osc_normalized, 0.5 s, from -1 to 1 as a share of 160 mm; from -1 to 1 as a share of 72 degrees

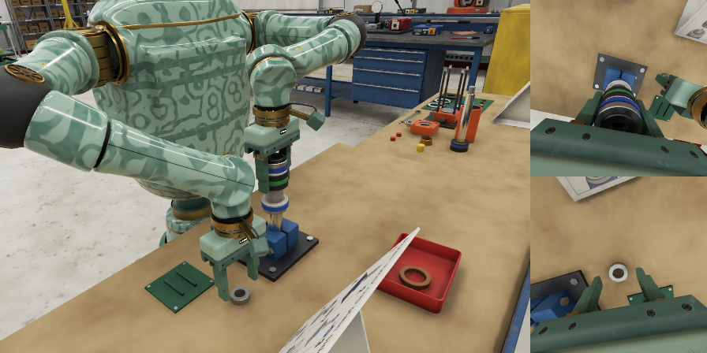R 418 -226 40, 1 -1 -100, -8 -100 1, 60. L 386 -75 177, 0 1 -100, 1 -100 -1, 56. Base. Camera 787 -565 510, -58 67 -46, 77 64 -4

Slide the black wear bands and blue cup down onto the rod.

[-0.002, -0.001, -0.132, 0.000, 0.000, 0.000, -0.09, -0.002, 0.001, -0.181, 0.000, 0.000, 0.000, 0.16, 0.000, 0.000, 0.000]
